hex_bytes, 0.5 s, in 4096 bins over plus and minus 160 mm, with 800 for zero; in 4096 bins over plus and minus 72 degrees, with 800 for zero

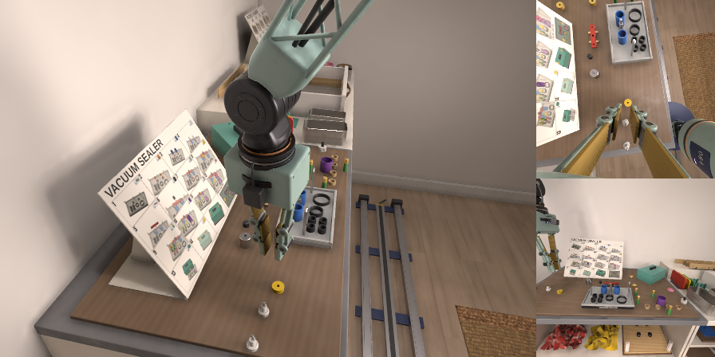R 22 513 538, 7 99 15, 90 0 -45, 22. Base. Camera 674, 1 55 84, 100 -2 0

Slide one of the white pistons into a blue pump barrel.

5F5859B0080474B806E0A800800800
